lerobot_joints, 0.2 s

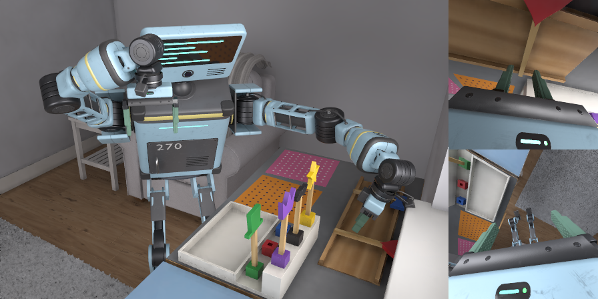R joints 154 22 -80 81 -62 114 -112, 476 -107 373, 0 0 -100, 0 -100 0, 110. L joints 130 46 -108 41 117 -100 45, 585 477 76, -23 -26 -94, 77 -64 -1, 40. Torso joints 317. Base. Camera 1472 -105 774, -89 17 -42, 18 98 1
{"right_j1.pos": 154.5, "right_j2.pos": 22.3, "right_j3.pos": -80.1, "right_j4.pos": 81.4, "right_j5.pos": -62.1, "right_j6.pos": 114.4, "right_j7.pos": -112.2, "right_grip.pos": 100, "left_j1.pos": 129.9, "left_j2.pos": 45.8, "left_j3.pos": -108.3, "left_j4.pos": 41.4, "left_j5.pos": 116.9, "left_j6.pos": -99.8, "left_j7.pos": 45.0, "left_grip.pos": 36, "t1.pos": 317.3, "forward.pos": 0.0, "left.pos": 0.0, "turn_left.pos": 0.0}

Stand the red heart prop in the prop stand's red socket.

{"right_j1.pos": 154.5, "right_j2.pos": 22.3, "right_j3.pos": -80.1, "right_j4.pos": 81.4, "right_j5.pos": -62.1, "right_j6.pos": 114.4, "right_j7.pos": -112.2, "right_grip.pos": 100, "left_j1.pos": 129.9, "left_j2.pos": 45.9, "left_j3.pos": -108.3, "left_j4.pos": 41.5, "left_j5.pos": 116.8, "left_j6.pos": -99.7, "left_j7.pos": 45.1, "left_grip.pos": 36, "t1.pos": 317.3, "forward.pos": 0.0, "left.pos": 0.1, "turn_left.pos": 0.0}
